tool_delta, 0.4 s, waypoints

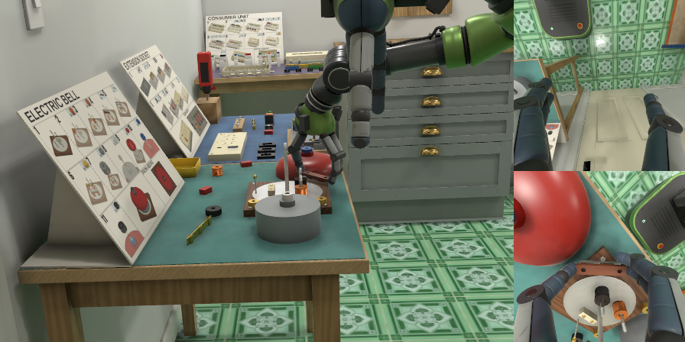R 106 400 1247, 1 100 0, 77 -1 -64, 61, tips 0 -40 145, 12 31 146, -12 45 147. L 104 140 624, 0 100 0, -21 0 -98, 126, tips 0 75 145, 12 -74 147, -12 -74 147. Base. Camera 1255, -2 30 95, 100 6 0

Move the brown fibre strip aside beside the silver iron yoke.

R500501504500500500486t500504500i500504501m500492500 L500500500 B500500500
